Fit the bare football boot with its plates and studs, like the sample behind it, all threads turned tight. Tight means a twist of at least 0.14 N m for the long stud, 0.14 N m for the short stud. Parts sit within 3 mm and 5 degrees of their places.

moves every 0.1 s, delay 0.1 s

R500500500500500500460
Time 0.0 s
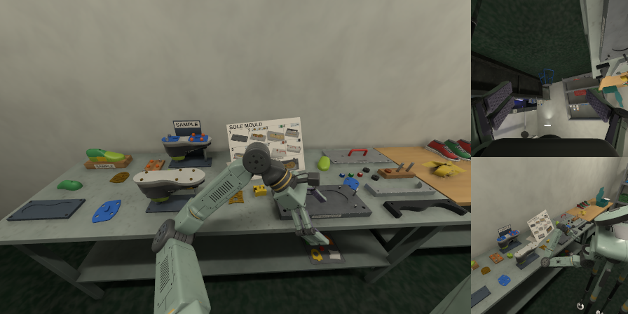C533 R559593316573562471544491589120e453619317 E475534

R500497500500500500460
R500494500500500500460
R500491500506499507460
R499490501515496518460
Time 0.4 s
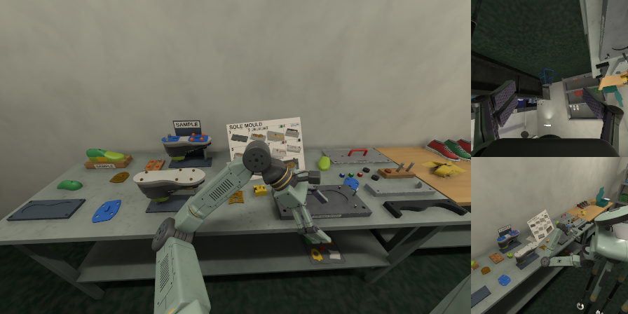C533 R559591316572563471544491589107e453618317 E475534

R499488501522495525460
R498488502524495526460
R498488502524494527460
R498489502524494527460e530417508
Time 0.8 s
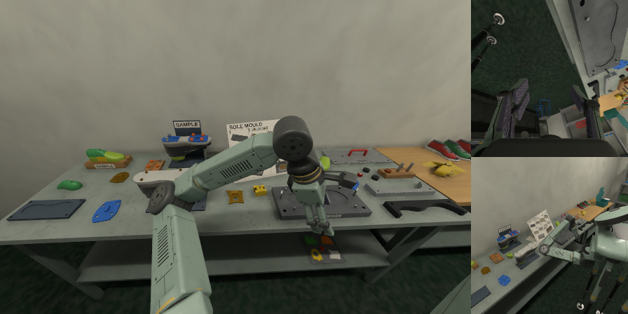C533 R558586317541591503543477587066e457579328 E475534

R498489502520495521464e527434501
R499490501512497512500e515455496
R499492501505499505500e503473494
R500493501e497483494
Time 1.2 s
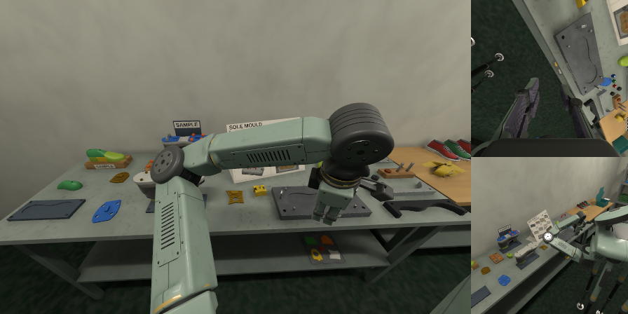C533 R557582317521595523545470584034e465560328 E475534

R500494500e495487494
R500495500e495488494
R500497500e496491495
hold
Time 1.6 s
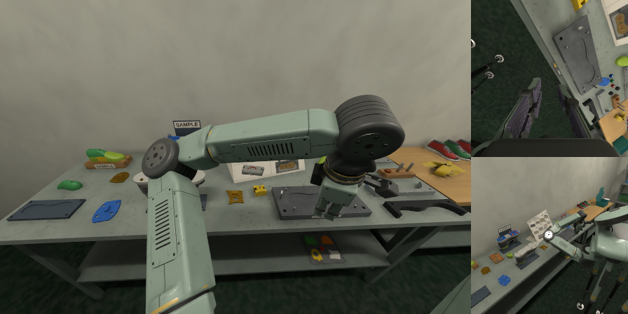C533 R557579317520595524545469584030e463553325 E475534

hold
hold
E490500
E465500
E431500
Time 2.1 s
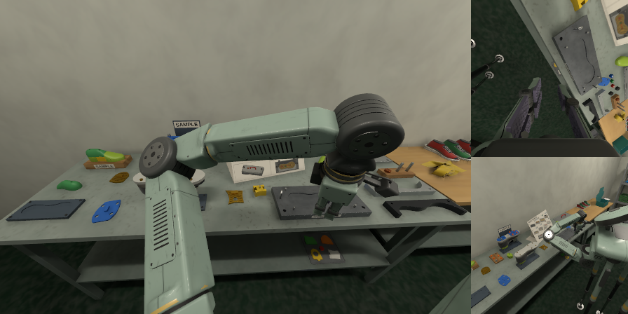C533 R556579319520595524543469585030e461552324 E474534

E403500
E390500
E400500
E428500
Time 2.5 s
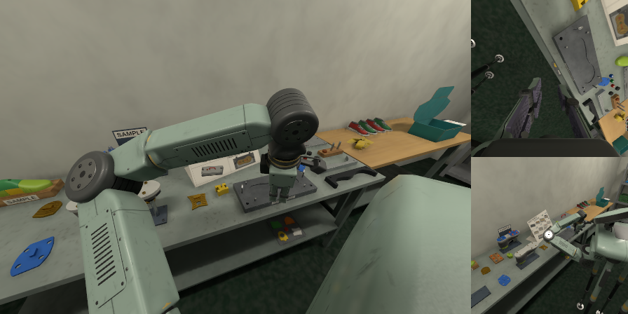C533 R524579331511595529514469594030e433552306 E455534

hold
hold
hold
hold
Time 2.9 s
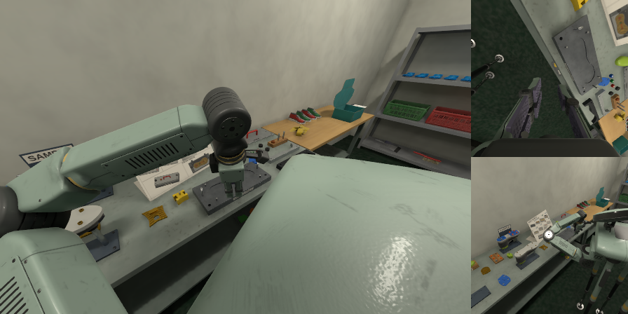C533 R498579334504595531490469595030e416552286 E441534

hold
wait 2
B501498500
B505493500
B509486500
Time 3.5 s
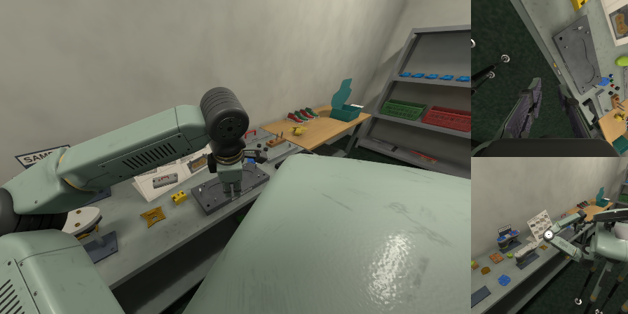C533 R498579334504595531490469595030e416552286 E440534

B514478500
B518472500
B521468501
B524464501
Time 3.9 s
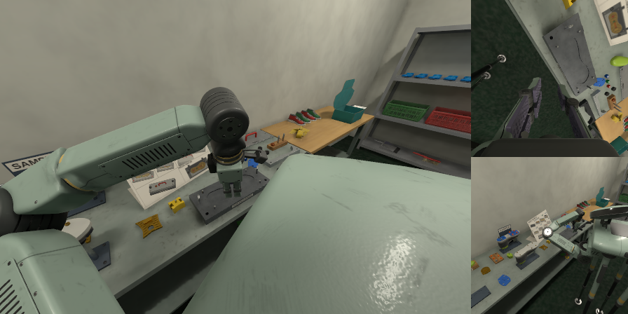C533 R498579333504595531490469595030e416552284 E440534

B526460501
B526460500
B526460500
B526460501
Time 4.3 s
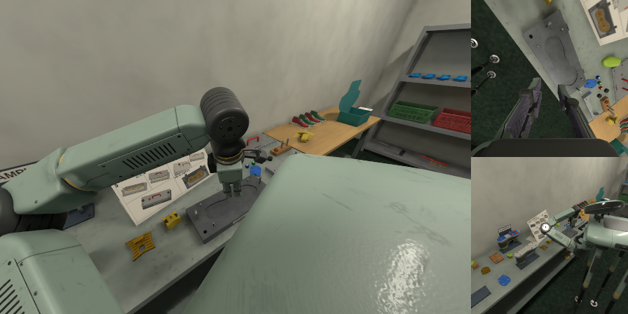C533 R498579334504595531490469595030e416552283 E440534

B524463501
B522467500
B518472500
R500499499 B514478500
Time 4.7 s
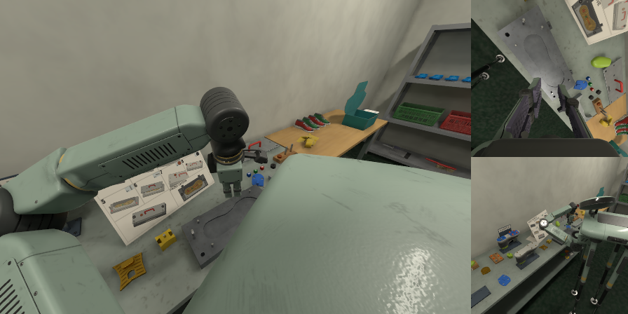C533 R498579333504595531490470595030e416552286 E440534

B510485500
B505492500
hold
hold
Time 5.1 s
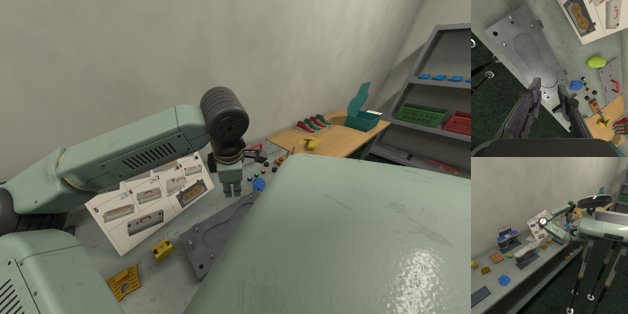C533 R498579333504595531490470595030e416552286 E440534

hold
hold
hold
hold
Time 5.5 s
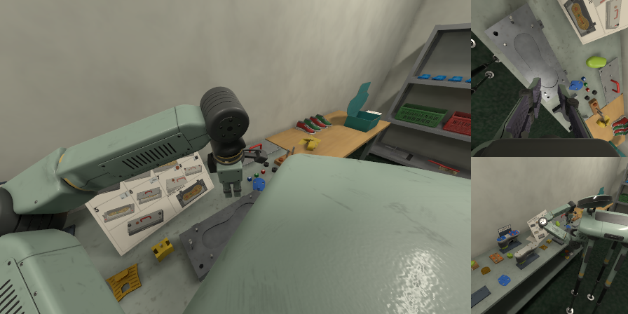C533 R498579333504595531490469595030e416552286 E440534

R507509515
R515519531500502501500
R520526541501511503500
R521527544501522506500
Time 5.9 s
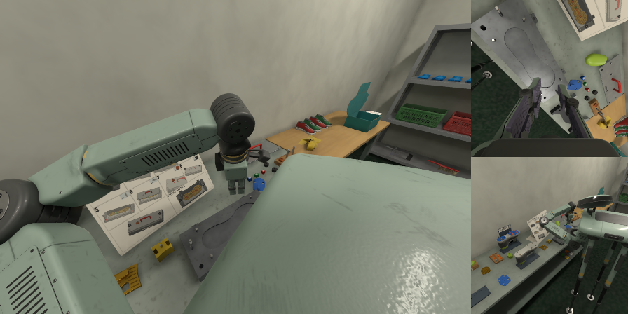C533 R502584342504595531493470595030e419553290 E440534

R521527544499530509500
R523528545497535510500
R523529545494537509500e534520535
R522529545491537509500
